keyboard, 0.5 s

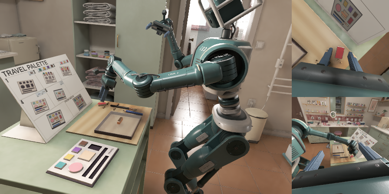R 66 47 1199, -36 24 -90, -91 -29 29, 110. L -211 406 970, -31 94 -13, -39 0 92, 49. Base. Camera 460, 3 37 93, 100 -8 0

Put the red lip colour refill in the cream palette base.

L> f7 w1 x16
